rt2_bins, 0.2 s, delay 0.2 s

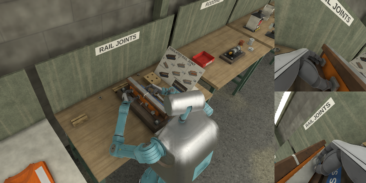R 563 -169 114, 10 98 -15, 95 -5 30, 13, tips 15 27 124, 15 67 125, 6 43 74. L 607 -64 113, 5 -94 -34, -100 -5 0, 71, tips 15 -4 125, 24 -90 125, 6 -90 125. Base. Camera -175 674 1329, 48 -48 -74, -64 -76 8

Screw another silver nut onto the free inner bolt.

0 128 128 128 128 128 128 255 129 146 123 130 117 123 128 128 127 128 128 128 128 128 128 65 128 128 127 128 128 128 128 128 128 128 128 128
